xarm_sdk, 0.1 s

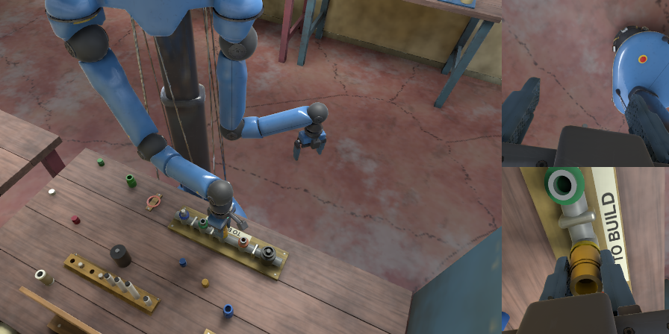R 438 149 90, 0 0 -100, -84 54 0, 33. L 105 500 80, 0 0 -100, 26 -97 0, 94. Base. Camera 986 176 1135, -61 7 -79, 7 100 3
right.set_servo_cartesian([438.3, 149.2, 89.5, 180.0, -0.1, -122.8])
right.set_gripper_position(296)
left.set_servo_cartesian([105.3, 500.2, 79.8, -179.9, -0.2, 15.1])
left.set_gripper_position(850)
base.move(0.0, 0.0, 0.0)

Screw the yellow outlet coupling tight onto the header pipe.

right.set_servo_cartesian([438.3, 149.2, 89.2, 180.0, -0.1, -124.1])
right.set_gripper_position(392)
left.set_servo_cartesian([105.2, 500.1, 79.9, -179.9, -0.2, 15.1])
